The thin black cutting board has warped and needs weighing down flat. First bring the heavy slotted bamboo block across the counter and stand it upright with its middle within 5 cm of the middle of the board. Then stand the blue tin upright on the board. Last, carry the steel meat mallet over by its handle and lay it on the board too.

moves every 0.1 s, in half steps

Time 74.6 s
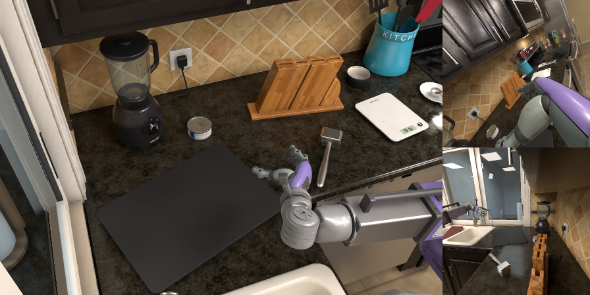C546 R534701430443530577581500559093t515490622i521603619m504605623r487605619l472601598e564694381

R502498502
R493492511504496504500
R478480524509490511500
R464466539514484517500
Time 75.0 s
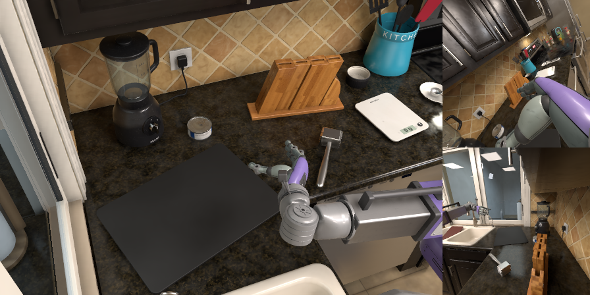C546 R530699433439525575578502563093t515490622i521603619m504605623r487605619l472602598e564694382

R455456546520478520500
R451448552522476522500
R451444552524474524500
R455440552524474524500
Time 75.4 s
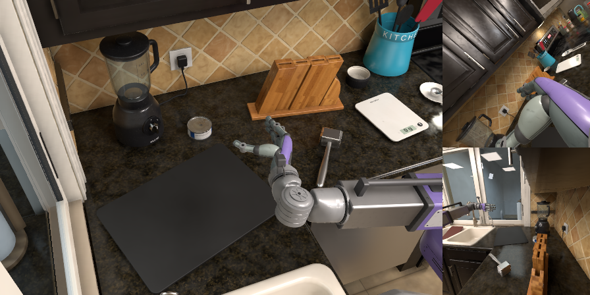C546 R520688442425503566566502575093t515490622i521603619m504605623r487605619l472602598e563693391

R459440548526474523500
R463438549526472521500
R465438547524472518500
R469438547524470518500
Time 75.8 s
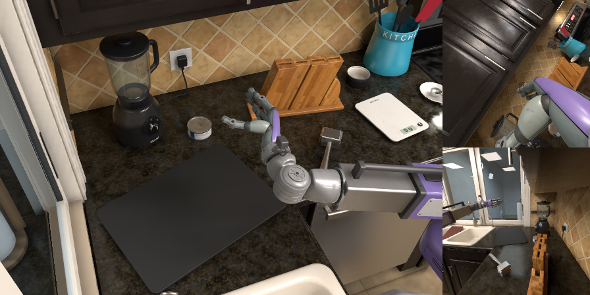C546 R511675451415483550551497586093t515490622i521603619m504605623r487605619l472602598e564693403

R471440547527470517500
R475442548527470515500
R477442548525468510500
R481446550525466506500
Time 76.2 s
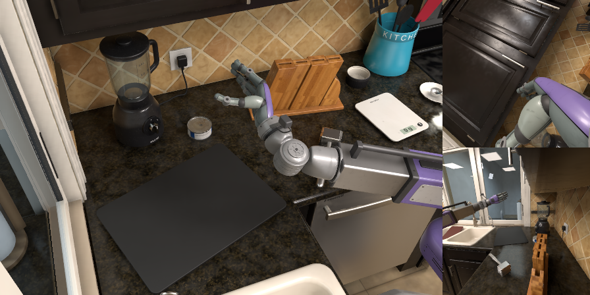C546 R505663460409468527533485593093t515490622i521603619m504605623r487605619l472602598e565692418

R487454553526466502500
R490466559524468496500
R492476564521468490500
R495488570520468484500
